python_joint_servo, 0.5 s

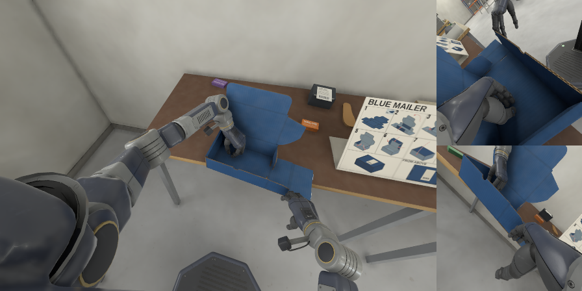R joints 6 -27 -2 118 23 -47 -31, 369 -149 799, 21 9 -97, 93 30 23, 79, tips 15 0 125, 21 94 126, 4 93 126, -13 93 122, -28 95 107. L joints 14 61 -63 36 82 -82 -88, 560 105 799, -2 14 -99, 21 97 13, 7, tips 15 -36 124, 21 -58 126, 4 -58 126, -13 -58 122, -27 -60 109. Torso joints 582. Base. Camera 99 23 1438, 60 18 -78, 30 -96 0
right.servo_j([0.109, -0.467, -0.043, 2.068, 0.407, -0.814, -0.543])
right.gripper.move(0.079)
right.move_thumb(0.015, 0.000, 0.125)
right.move_index(0.021, 0.094, 0.126)
right.move_middle(0.004, 0.093, 0.126)
right.move_ring(-0.013, 0.093, 0.122)
right.move_little(-0.028, 0.095, 0.107)
left.servo_j([0.247, 1.066, -1.092, 0.633, 1.430, -1.431, -1.530])
left.gripper.move(0.007)
left.move_thumb(0.015, -0.036, 0.124)
left.move_index(0.021, -0.058, 0.126)
left.move_middle(0.004, -0.058, 0.126)
left.move_ring(-0.013, -0.058, 0.122)
left.move_little(-0.027, -0.060, 0.109)
torso.move(0.582)
base.move(0.000, 0.000, 0.000)

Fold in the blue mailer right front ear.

right.servo_j([0.052, -0.032, 0.002, 1.819, 0.521, -1.148, -0.733])
right.gripper.move(0.096)
right.move_thumb(0.015, -0.013, 0.123)
right.move_index(0.021, 0.106, 0.124)
right.move_middle(0.003, 0.109, 0.125)
right.move_ring(-0.012, 0.107, 0.121)
right.move_little(-0.028, 0.104, 0.102)
left.servo_j([0.227, 1.056, -1.098, 0.590, 1.424, -1.413, -1.552])
left.gripper.move(0.020)
left.move_index(0.022, -0.072, 0.128)
left.move_middle(0.004, -0.071, 0.130)
left.move_ring(-0.013, -0.058, 0.121)
torso.move(0.581)
